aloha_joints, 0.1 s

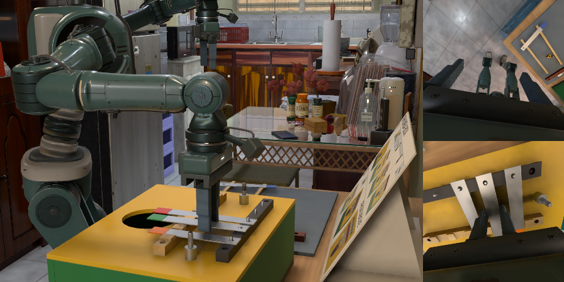R joints 111 112 -108 84 -98 90 6, 217 -677 168, 0 0 -100, -55 -84 0, 23. L joints 110 39 -88 110 -70 98 -108, 395 133 349, 0 0 -100, 0 -100 0, 110. Torso joints 443. Base. Camera 36 -1523 498, 21 95 -22, 98 -22 -1
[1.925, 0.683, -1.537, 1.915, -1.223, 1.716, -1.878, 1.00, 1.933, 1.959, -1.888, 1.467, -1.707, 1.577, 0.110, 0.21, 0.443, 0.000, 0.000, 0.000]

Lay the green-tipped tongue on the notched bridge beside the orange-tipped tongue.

[1.925, 0.683, -1.537, 1.915, -1.223, 1.716, -1.878, 1.00, 1.929, 1.958, -1.902, 1.465, -1.704, 1.559, 0.110, 0.14, 0.443, 0.000, 0.000, 0.000]
